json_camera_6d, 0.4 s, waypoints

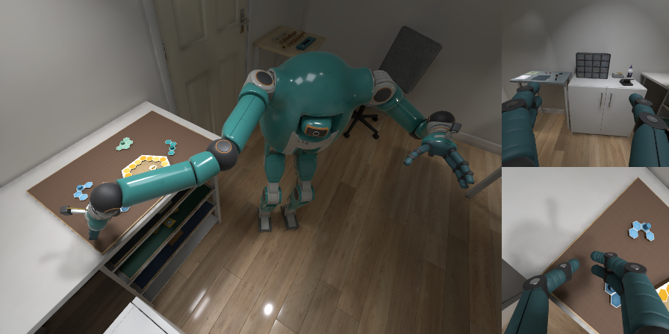R -474 171 711, -60 42 68, -17 -90 41, 16, tips 0 -17 146, 12 16 146, -12 16 146. L 522 11 665, -48 70 -54, -88 -37 30, 126, tips 0 75 145, 12 -74 147, -12 -74 147. Base. Camera 1596, 5 -65 -76
{"right": {"position": [-0.474, 0.171, 0.711], "rotation": [-0.778, -0.129, -0.615, -0.173, -0.897, 0.407], "gripper": 0.016, "thumb": [0.000, -0.017, 0.146], "index": [0.012, 0.016, 0.146], "middle": [-0.012, 0.016, 0.146]}, "left": {"position": [0.522, 0.011, 0.665], "rotation": [-0.005, -0.611, -0.791, -0.879, -0.375, 0.295], "gripper": 0.126, "thumb": [0.000, 0.075, 0.145], "index": [0.012, -0.074, 0.147], "middle": [-0.012, -0.074, 0.147]}, "base": [0.000, 0.000, 0.000]}

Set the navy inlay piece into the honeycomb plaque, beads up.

{"right": {"position": [-0.450, 0.130, 0.749], "rotation": [-0.841, 0.091, -0.534, -0.357, -0.834, 0.420], "gripper": 0.017, "thumb": [0.000, -0.018, 0.146], "index": [0.012, 0.016, 0.147], "middle": [-0.012, 0.016, 0.147]}, "left": {"position": [0.522, 0.011, 0.665], "rotation": [-0.005, -0.611, -0.791, -0.879, -0.374, 0.295], "gripper": 0.126, "thumb": [0.000, 0.075, 0.145], "index": [0.012, -0.074, 0.147], "middle": [-0.012, -0.074, 0.147]}, "base": [0.000, 0.000, 0.000]}
